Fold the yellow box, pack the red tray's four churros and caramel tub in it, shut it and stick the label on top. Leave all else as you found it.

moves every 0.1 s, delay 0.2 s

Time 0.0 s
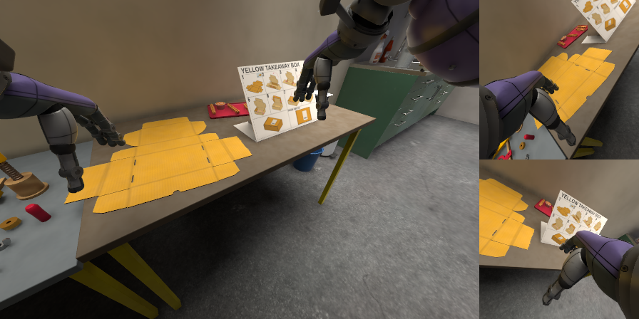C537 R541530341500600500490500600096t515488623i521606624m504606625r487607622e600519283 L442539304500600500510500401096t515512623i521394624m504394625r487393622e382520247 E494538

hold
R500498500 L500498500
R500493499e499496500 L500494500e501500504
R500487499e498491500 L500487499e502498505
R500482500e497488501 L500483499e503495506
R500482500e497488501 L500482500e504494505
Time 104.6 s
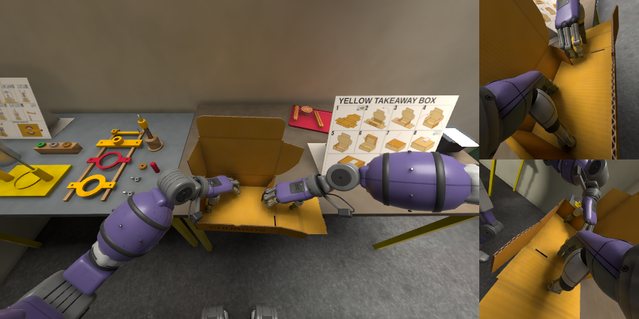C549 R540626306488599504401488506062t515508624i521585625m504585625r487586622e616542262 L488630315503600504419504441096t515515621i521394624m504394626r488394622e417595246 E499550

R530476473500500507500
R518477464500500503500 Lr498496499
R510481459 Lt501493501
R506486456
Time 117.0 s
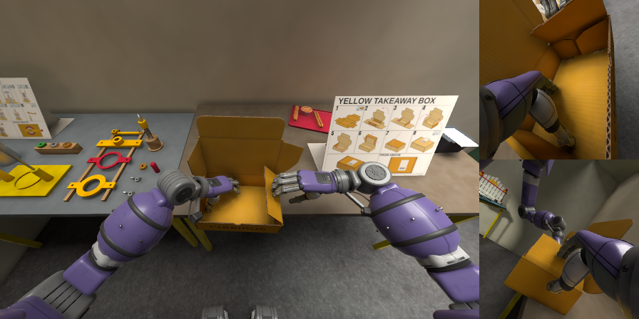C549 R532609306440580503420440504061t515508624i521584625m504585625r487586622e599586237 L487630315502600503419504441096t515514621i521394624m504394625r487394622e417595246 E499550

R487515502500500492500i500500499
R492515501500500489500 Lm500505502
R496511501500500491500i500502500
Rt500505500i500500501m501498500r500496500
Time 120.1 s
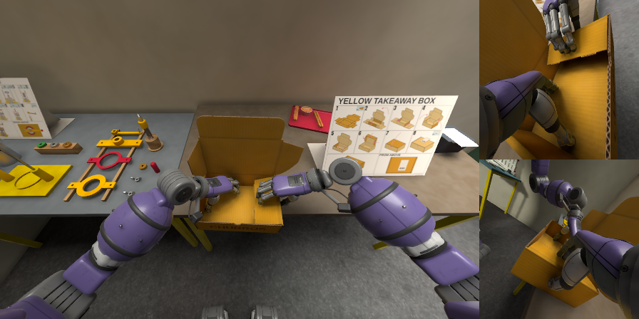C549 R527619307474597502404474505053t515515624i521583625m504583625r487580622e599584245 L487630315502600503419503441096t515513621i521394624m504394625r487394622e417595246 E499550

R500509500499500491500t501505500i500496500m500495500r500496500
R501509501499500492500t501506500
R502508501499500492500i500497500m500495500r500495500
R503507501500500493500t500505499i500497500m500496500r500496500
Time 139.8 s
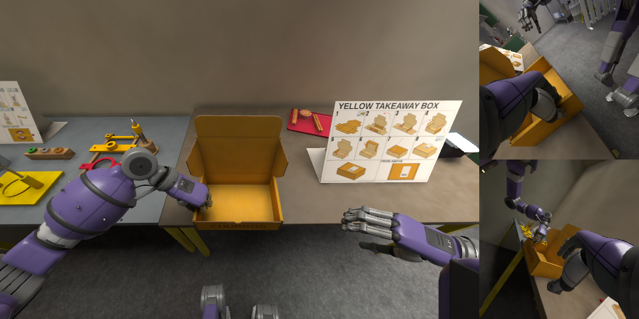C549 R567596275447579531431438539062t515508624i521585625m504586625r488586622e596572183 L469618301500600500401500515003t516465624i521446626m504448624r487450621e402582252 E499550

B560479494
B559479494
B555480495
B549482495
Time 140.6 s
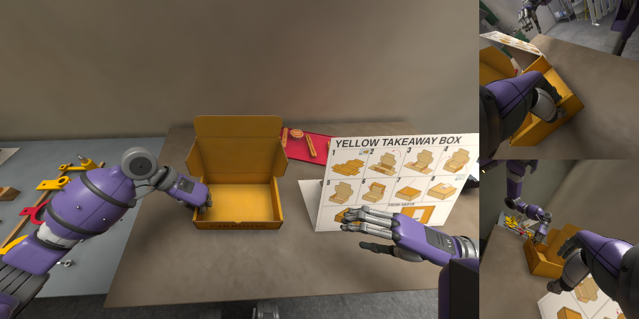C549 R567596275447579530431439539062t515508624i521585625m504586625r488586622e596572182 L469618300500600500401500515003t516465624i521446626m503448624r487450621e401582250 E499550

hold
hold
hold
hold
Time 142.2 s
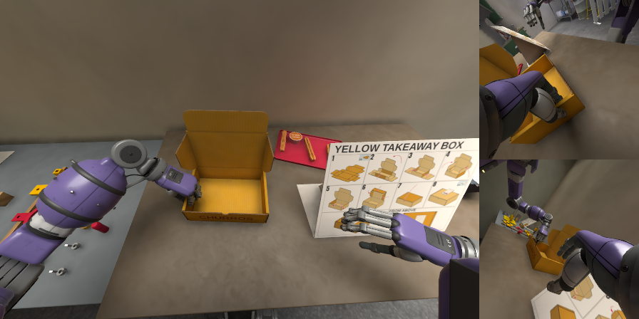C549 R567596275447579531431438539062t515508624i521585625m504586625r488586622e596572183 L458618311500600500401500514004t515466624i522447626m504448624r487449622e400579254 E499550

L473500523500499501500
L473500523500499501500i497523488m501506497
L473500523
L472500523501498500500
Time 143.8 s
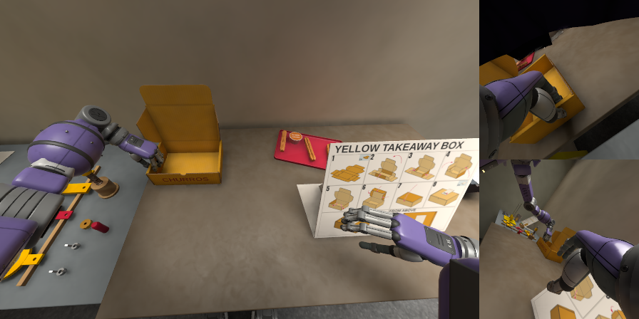C549 R567596275447579531431438539062t515508624i521585625m504586625r488586622e596572183 L421618343500600500400500507004t515466624i521447626m504447624r487449622e406566277 E499550

Lt500482494i499512495m500503499r501503499
Lt500501500i500501500m500501500r500501500
Li500499500m500499500r500499500
Lt500501500i499498500m500498500r500498500
Lt500500499i500498500m500497500r500497500
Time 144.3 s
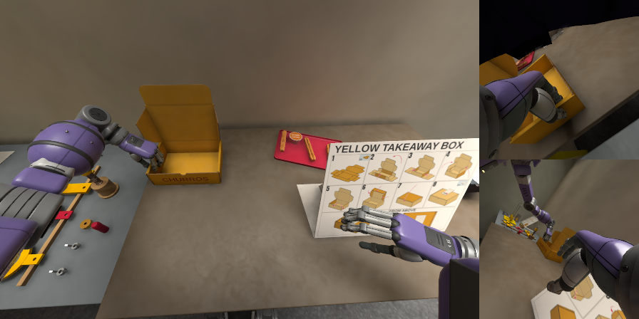C549 R567596275447579531431438539062t515508624i521585625m504586625r488586622e596572183 L421618342500600500400500507007t516469625i522446626m504447625r487449622e406566277 E499550

Lt500501500i500497500m500497500r500497500
Lt500506499i500486500m500491500r500489500
Lt499511500i500486499m500487500r500485500
Lt500508500m500488500r501489499
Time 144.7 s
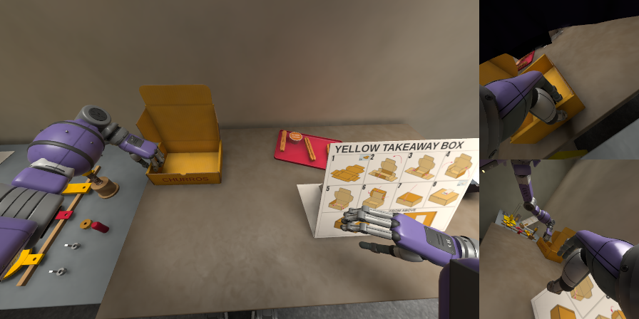C549 R567596275447579531431438539062t515508624i521585625m504586625r488586622e596572183 L421618342500600500400500507014t515470625i522441626m504442625r487444622e406566277 E499550

Lt500503500r500491500
hold
Lt500499500
Lm500499500r500499500
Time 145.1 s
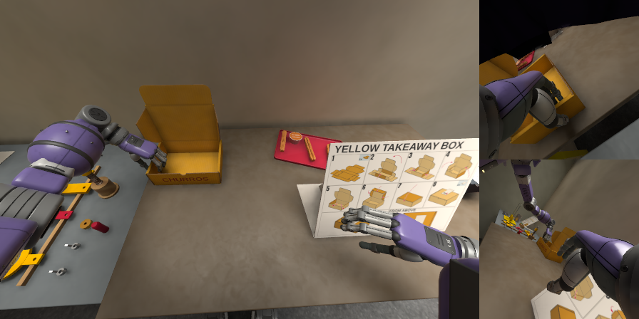C549 R567596275447579531431438539062t515508624i521585625m504586625r488586622e596572183 L421618342500600500400500507032t515477624i522430625m504430625r487430622e406566277 E499550

hold
L499491500
L499476500
L499465496500498500500
L499465490500495499500
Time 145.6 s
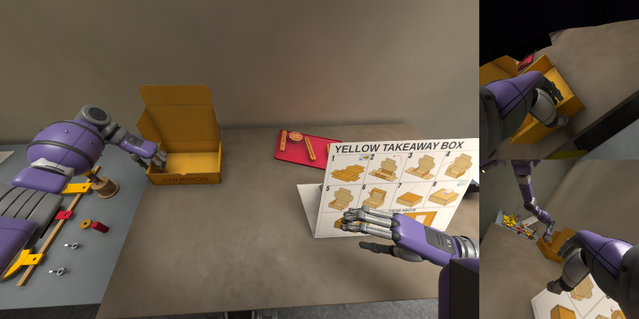C549 R567596275447579531431438539062t515508624i521585625m504586625r488586622e596572183 L420615342500600500400500507032t515477625i522430625m504430625r487429622e405564276 E499550

L496472480501491497500
L494483471501486496500
L493490465501484495500
L494492463501483495500
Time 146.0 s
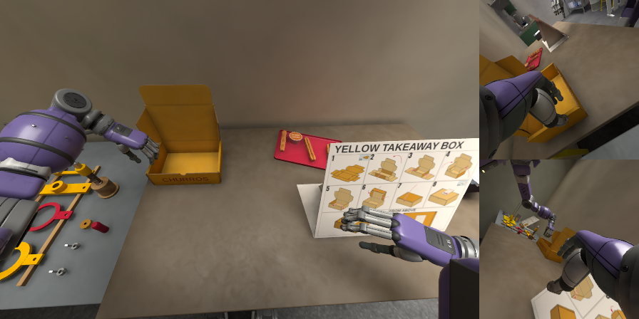C549 R567596275447579531432438539062t515508624i521585625m504586625r488586622e596572183 L419602336502600502400502497032t515477625i522430625m504430625r487429622e395565264 E499550

L494493463501483495500e473492443
L494493463501483495500
L494493465501484495500e484489446
L495493465500484495500e496503448
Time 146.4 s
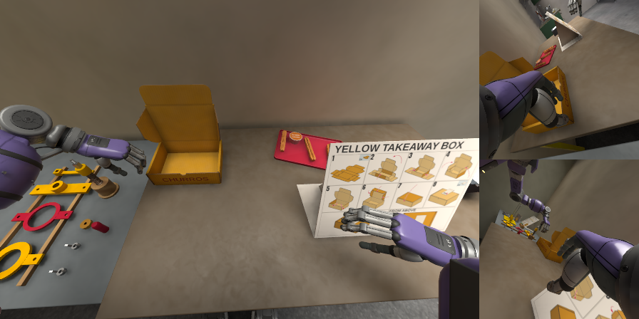C549 R567596275447579531432438539062t515508624i521585625m504586625r488586622e596572183 L416599321508600505404509472032t515477625i522430625m504430625r487429622e383562241 E499550

L495494465500485495500e506514451
L493494464501484496500
L493495471500487497500
L496497484500493499500
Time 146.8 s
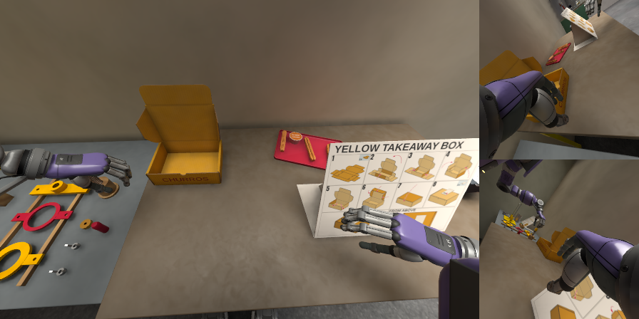C549 R567596275447579531432438539062t515508624i521585625m504586625r488586622e596572183 L414595306513599509415516450032t515477625i522430625m504430625r487429622e384566218 E499550

hold
L500501501499500500500
hold
Le504507502
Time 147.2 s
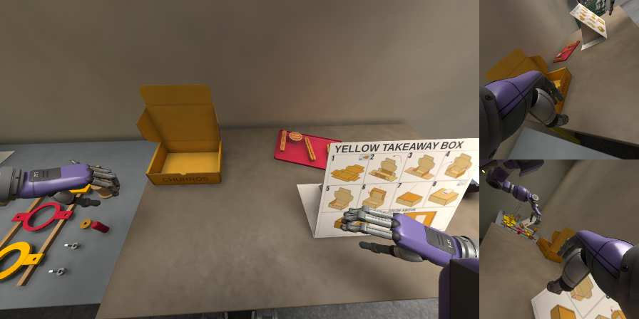C549 R567596275447579531432438539062t515508624i521585625m504586625r488586622e596572183 L413594300514598511420518442032t515477625i522430625m504430625r487429622e386568213 E499550

L499500500e512520506
Le520530511
Le523533515
L500500500e525532519
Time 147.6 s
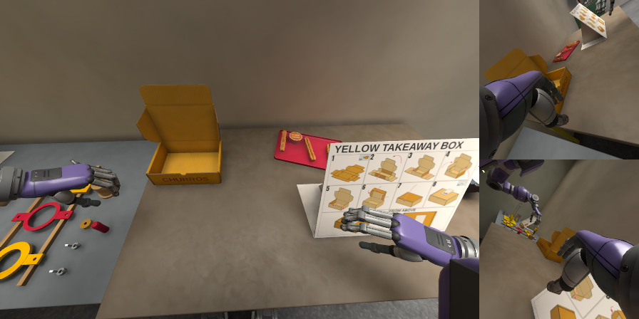C549 R567596275447579531431439539062t515508624i521585625m504586625r488586622e596572183 L413594300514598510420517442032t515477625i522430625m504430625r487429622e391575216 E499550

Le526529521
Le526524522
Le516514515
hold
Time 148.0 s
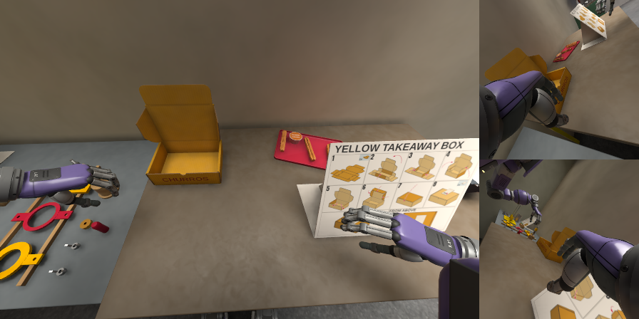C549 R567596275447579531431438539062t515508624i521585625m504586625r488586622e596572183 L413594300514598510420518442032t515477625i522430625m504430625r487429622e402588224 E499550

hold
hold
B500498495
B502493483
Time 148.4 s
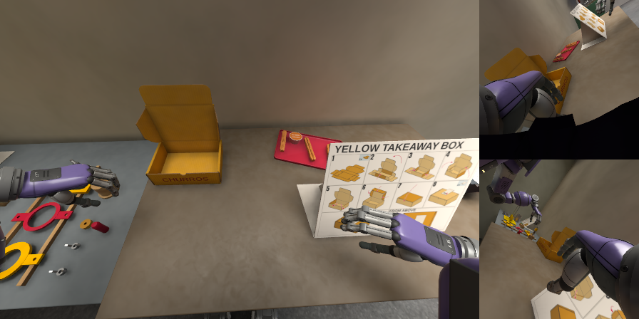C549 R567596275447579531431438539062t515508624i521585625m504586625r488586622e596572183 L413594300514598510420517442032t515477625i522430625m504430625r487429622e403589226 E499550

B505487466
B507481451
B508476440
B508473433
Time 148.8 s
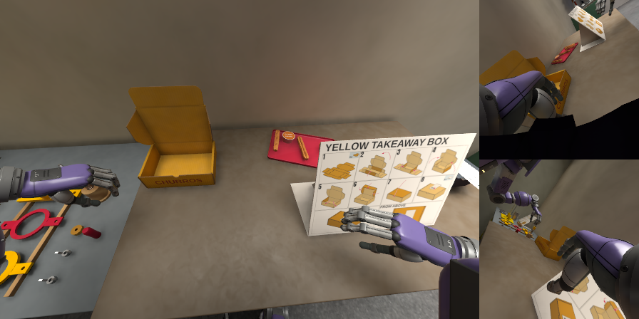C549 R567596275447579531431439539062t515508624i521585625m504586625r488586622e597572181 L413594300514598510420517442032t515477625i522430625m504430625r487429622e405589228 E499550

B508473432
B508474436
B507478445
B506483457
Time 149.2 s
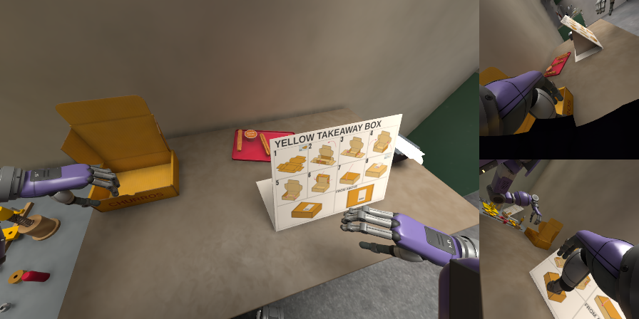C549 R567596275447579531432438539062t515508624i521585625m504586625r488586622e597572181 L413594300514599510420517442032t515477625i522430625m504430625r487429622e405589228 E499550

B503490474
B501496488
B503497489
B507493476
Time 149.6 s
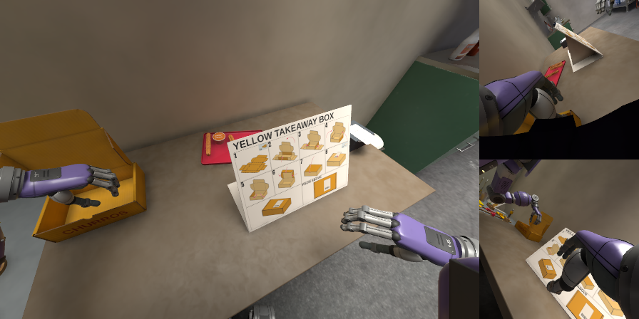C549 R567596275446579531432438539062t515508624i521585625m504586625r488586622e596572182 L413594300514599510420517442032t515477625i522430625m504430625r487429622e403589225 E499550

B512487458
B515482444
B518479436
B518477432
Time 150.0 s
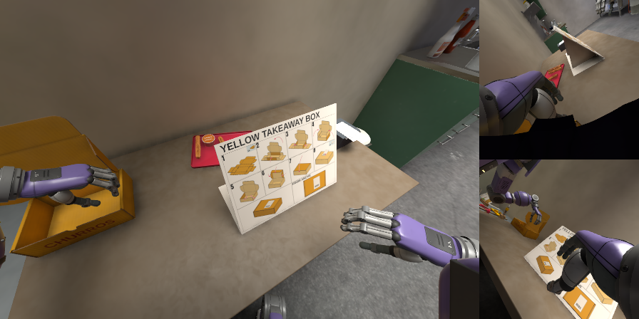C549 R567596275447579531431439539062t515508624i521585625m504586625r488586622e597572181 L413594300514598510420517442032t515477625i522430625m504430625r487429622e405589229 E499550

B518478435
B516481442
B513485451
B509489466
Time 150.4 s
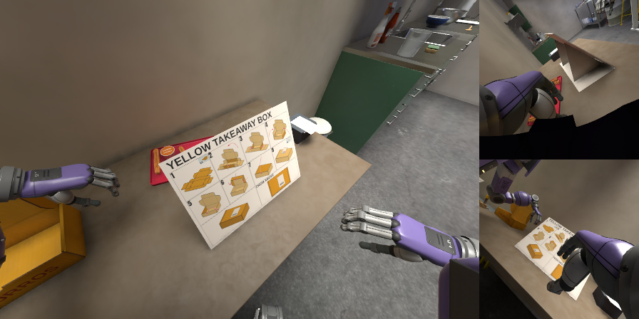C549 R567596275447579531432438539062t515508624i521585625m504586625r488586622e596572181 L413594300514599510420517442032t515477625i522430625m504430625r487429622e404589228 E499550

B504495484
hold
hold
hold
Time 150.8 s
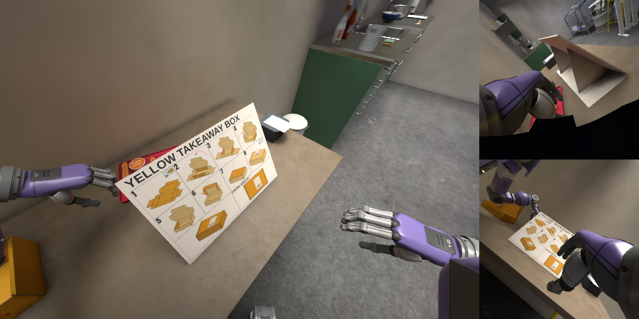C549 R567596275446579531432438539062t515508624i521585625m504586625r488586622e596572183 L413594300514599510420517442032t515477625i522430625m504430625r487429622e403589225 E499550

hold
hold
hold
hold
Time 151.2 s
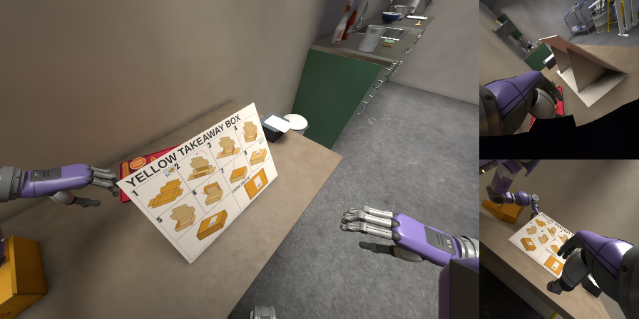C549 R567596275447579531431438539062t515508624i521585625m504586625r488586622e596572183 L413594300514598510420517442032t515477625i522430625m504430625r487429622e403589225 E499550

R500502500e496506501 L500502500e496498497
R500508500e484525504 L500508500e486495487
R500515499499500500500e476540507 L500516499499500500500e478495482
R499518499e478541508 L500519499e479498484
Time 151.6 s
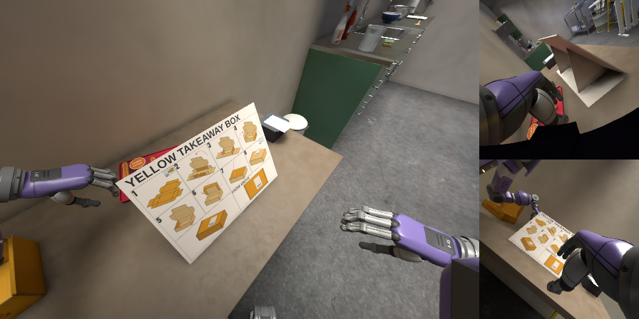C549 R567597274447579531431439539062t515508624i521585625m504586625r488586622e593575183 L413594300514599510420517442032t515477625i522430625m504430625r487429622e401587222 E499550

R500516500500500500500e483535508 L500516500e483499487
R500508501e488524507 L500507501501500500500e487495490
R500502501501500500500e493512505 L500501501e492493494
Re497503502 Le498496497
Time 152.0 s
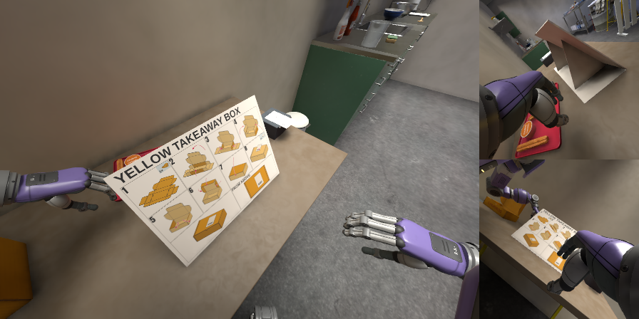C549 R567595272447579530432439540062t515508624i521585625m504586625r488586622e585583184 L413593297514599509420517442032t515477625i522430625m504430625r487429622e393578215 E499550

hold
hold
hold
E509499
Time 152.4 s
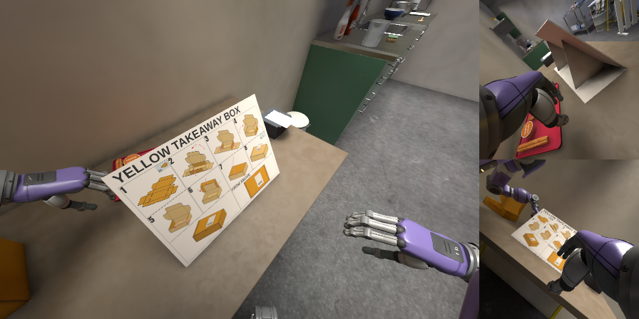C549 R567596272447579531432438539062t515508624i521585625m504586625r488586622e584584185 L413593297514599510420517442032t515477625i522430625m504430625r487429622e392577214 E499550

E532497
E564494
E597491
E623488
E638486
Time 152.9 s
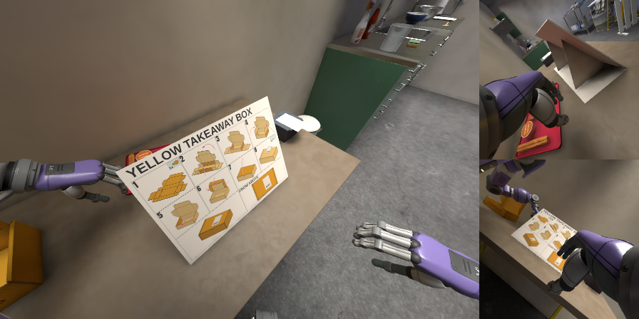C548 R573596261452579539439438549062t515508624i521585625m504586625r488586622e576584171 L424594310515599507412517456032t515477625i522430625m504430625r487429622e391577231 E508549

E639486
E628488
E604490
E568493
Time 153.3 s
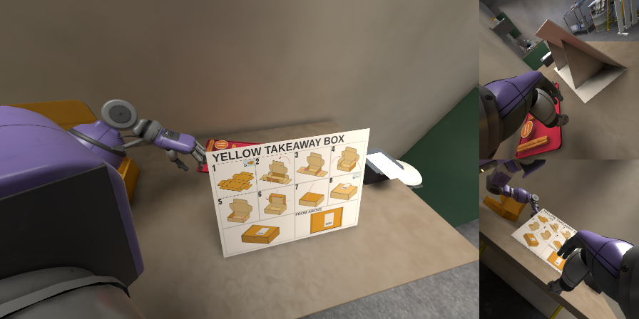C545 R577597215481579559476438575062t515508624i521585625m504586625r488586622e531585139 L480595338517599498402517511032t515477625i522430625m504430625r487429622e409578290 E542546

hold
hold
hold
hold
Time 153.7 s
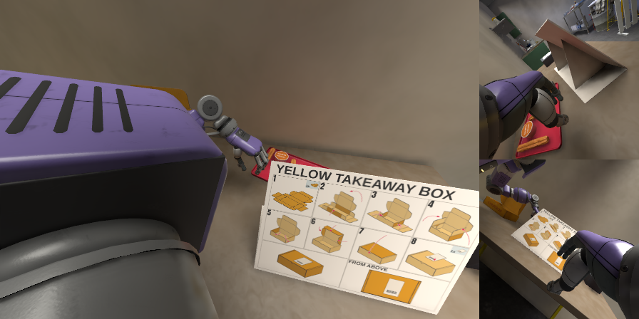C543 R569598193499579562499438579062t515508624i521585625m504586625r488586622e503586133 L513595338515599493410517539032t515477625i522430625m504430625r487429622e431579314 E559544

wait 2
L503501502
L521503509501500501500
L539506517502500503500
R501500500 L548508522502499505500
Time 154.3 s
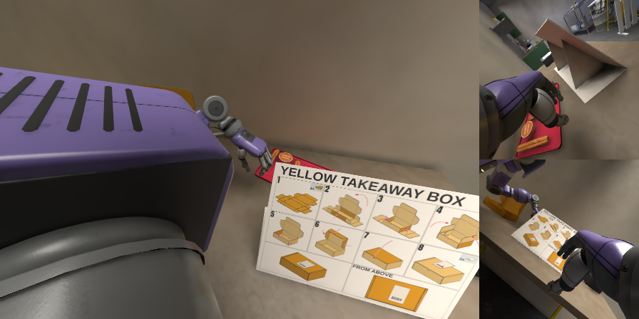C543 R569598192500579562499438579062t515508624i521585625m504586625r488586622e502586133 L515596339515599493410517540032t515477625i522430625m504430625r487429622e434578317 E559544

L549509523502499505500
L550508522502499504500e549496524
L549508522503499504500e554500516
L550509522503499504500
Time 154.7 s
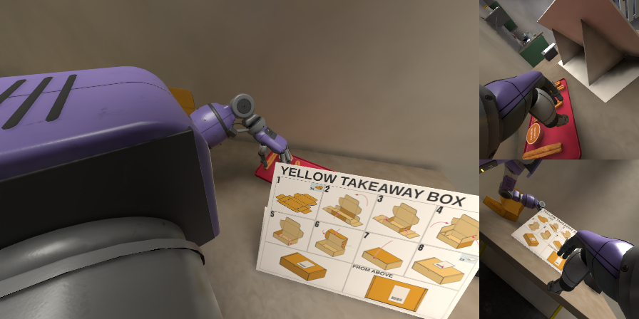C543 R569597192500579562500438579062t515508624i521585625m504586625r488586622e502586133 L535599348508600496409509540032t515477625i522430625m504430625r487429622e451573330 E559544

L548510521503500503500
L539519516502500503500
L527525511
L514519506501500501500
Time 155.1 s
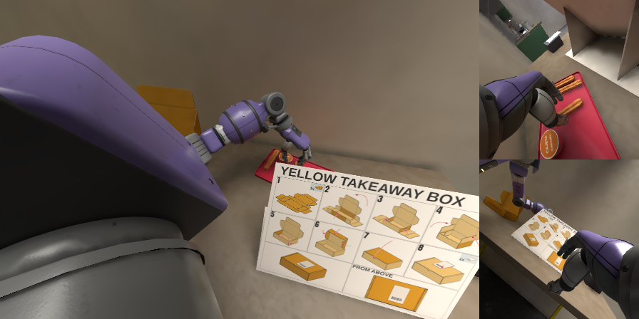C543 R569598192500579562499438579062t515508624i521585625m504586625r488586622e502586133 L555604357502600499408502540032t515477625i522430625m504430625r487429622e474573333 E559544

hold
L501500500
hold
L500503499500499500500
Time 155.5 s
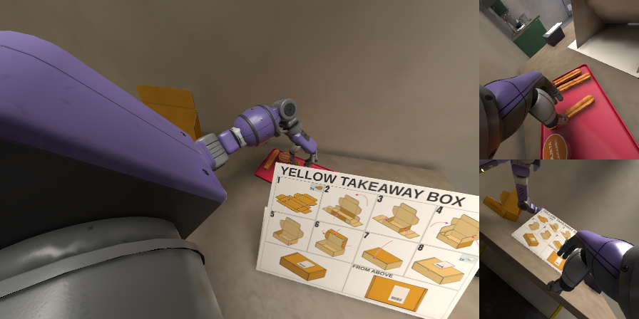C543 R569598192500579562499438579062t515508624i521585625m504586625r488586622e502586133 L560610359500600499408500540032t515477625i522430625m504430625r487429622e479573333 E559544

L500515499500495500500
L499526499500492499500
L499528499
L500523499500498500500
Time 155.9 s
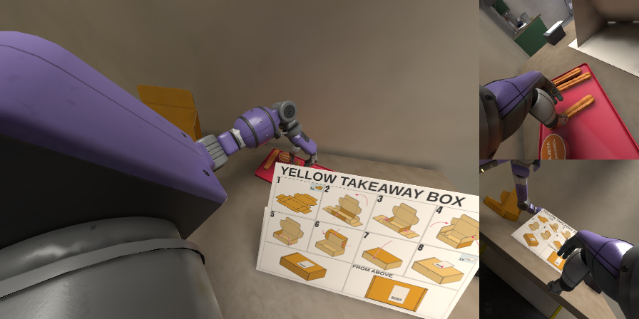C543 R569598192500579562499438579062t515508624i521585625m504586625r488586622e502586133 L560614359500600500406500535032t515477625i522430625m504430625r487429622e477576331 E559544

L501514500
hold
hold
hold
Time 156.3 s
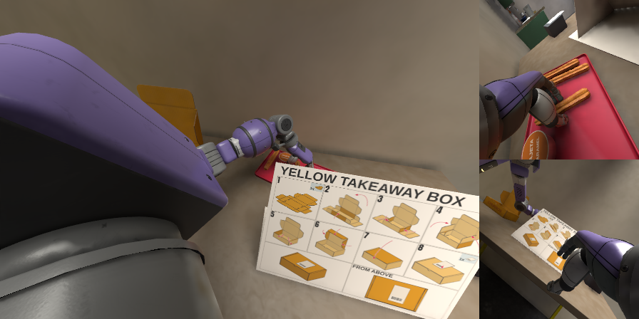C543 R569598192500579562499438579062t515508624i521585625m504586625r488586622e502586133 L560623359500600499405500532032t515477625i522430625m504430625r487429622e478578329 E559544

Lt500494500i499505500m500505500r500506500
Lt500489500i499511500m500510500r500511500
Lt500496499i500502500m500501500r500505500
Lt500492498i500504499m500501500r500505500
Lt501487496i500506498m500503499r500504500
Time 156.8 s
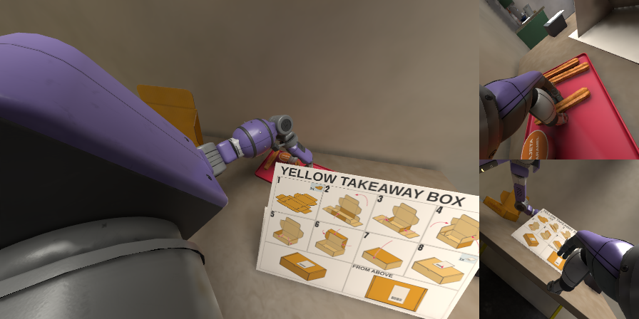C543 R569598192500579562499438579062t515508624i521585625m504586625r488586622e502586133 L560622359500600500405500532019t515470625i521437626m504436625r487436622e478578329 E559544

Lt501488497
hold
hold
hold
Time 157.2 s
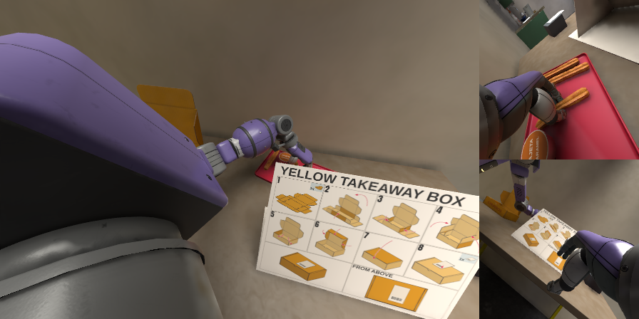C543 R569598192500579562499438579062t515508624i521585625m504586625r488586622e502586133 L560622359500600500405500532013t516465623i521437625m504437625r487440622e478578329 E559544

hold
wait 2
L500494500
L500482500
L500473500
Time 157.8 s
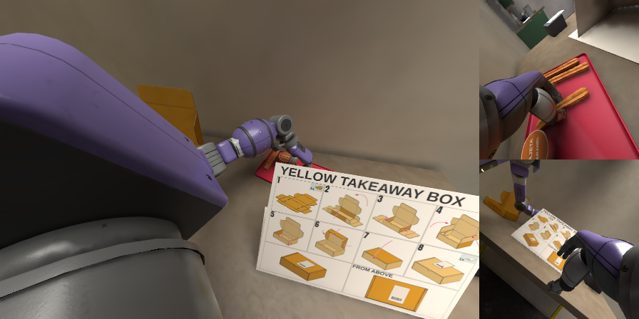C543 R569598192500579562499438579062t515508624i521585625m504586625r488586622e502586133 L560622359500600499405500532013t516465623i521438625m504437625r487440622e477578330 E559544

L500470500
L500478500
L500489500
L500498499500500500500
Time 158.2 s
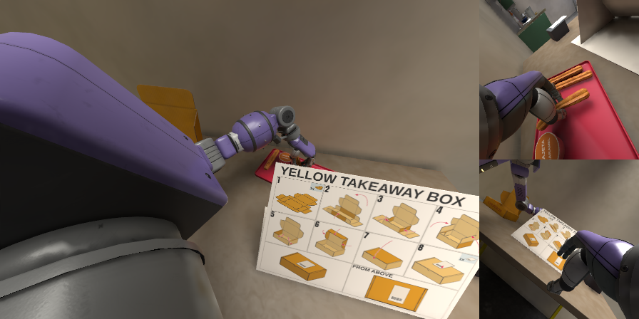C543 R569598192500579562499438579062t515508624i521585625m504586625r488586622e502586133 L560611359501600500405501532013t516465623i521438625m504437625r487440622e477575332 E559544

L500500500
hold
hold
hold
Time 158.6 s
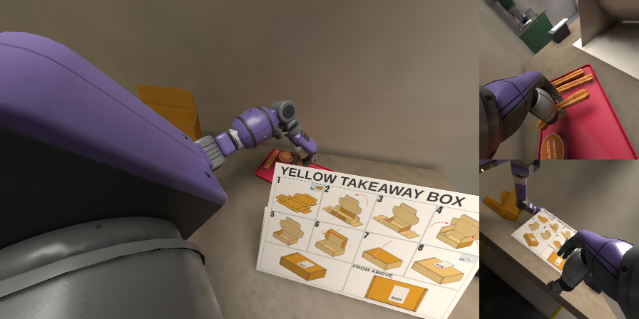C543 R569598192500579562499438579062t515508624i521585625m504586625r488586622e502586133 L560610359500600500405500532013t516465623i521438625m504437625r487440622e477575332 E559544

hold
hold
L487488498499496501500
L472478496499492501500
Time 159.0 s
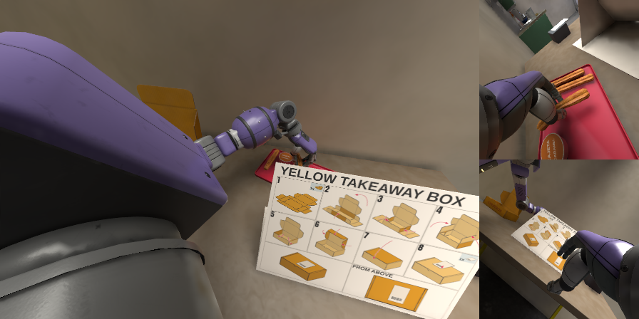C543 R569598192500579562499438579062t515508624i521585625m504586625r488586622e502586133 L560610359500600500405500532013t516465623i521437625m504437625r487440622e477575332 E559544

L458481495498488502500
L450490493497485502500
L448493492497484502500
L448492492497485503500e446492488
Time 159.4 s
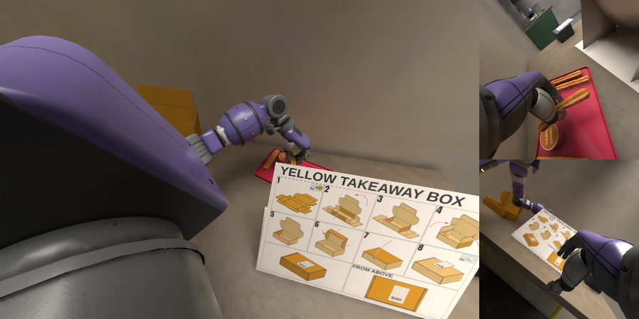C543 R569598192500579562499438579062t515508624i521585625m504586625r488586622e502586133 L549604358499600498402499521013t516465623i521437625m504437625r487440622e464573333 E559544

L447492493497485503500e451495483
L447493493496484503500e457501476
L445493493496484503500e462507470
L446493493497484504500e469510468
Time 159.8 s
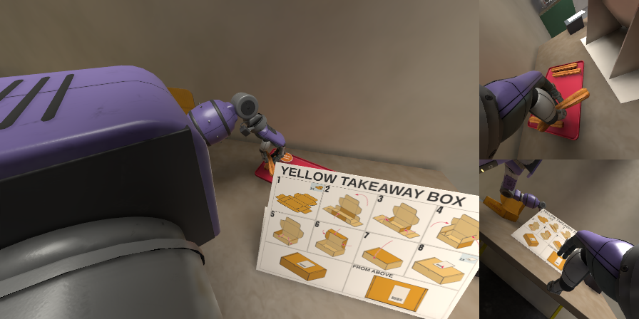C543 R569597192500579562500438579062t515508624i521585625m504586625r488586622e502586133 L527600354497600494400497498013t516465623i521437625m504437625r487440622e440570328 E559544

L445494493497483504500
L446494494497484503500
L445494494497484503500
L447495495499483502500
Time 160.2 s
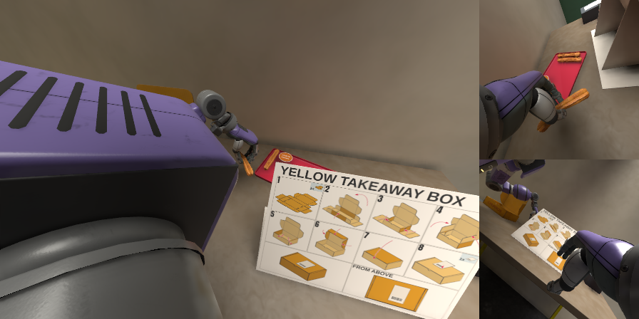C543 R569597192500579562500438579062t515508624i521585625m504586625r488586622e502586133 L500596351495599488405492471013t516465623i521437625m504437625r487440622e423575310 E559544

L450496498502482500500
L453498502504483498500
L457500504507484497500
L463500505509484496500
